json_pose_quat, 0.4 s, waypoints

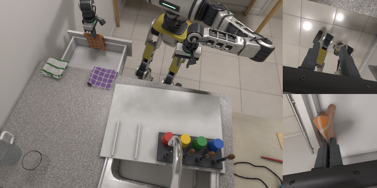R 341 -360 172, -1 0 -100, 94 34 -1, 3. L 324 208 267, 0 0 -100, 33 -94 0, 39. Base. Camera 920 300 1011, -41 -22 -89, -52 85 3
{"right": {"position": [0.341, -0.360, 0.172], "rotation": [0.004, -0.575, -0.818, 0.006], "gripper": 0.003}, "left": {"position": [0.324, 0.208, 0.267], "rotation": [0.000, 0.985, 0.170, -0.001], "gripper": 0.039}, "base": [0.000, 0.000, 0.000]}

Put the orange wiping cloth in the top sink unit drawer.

{"right": {"position": [0.351, -0.354, 0.120], "rotation": [0.070, -0.571, -0.812, 0.103], "gripper": 0.006}}
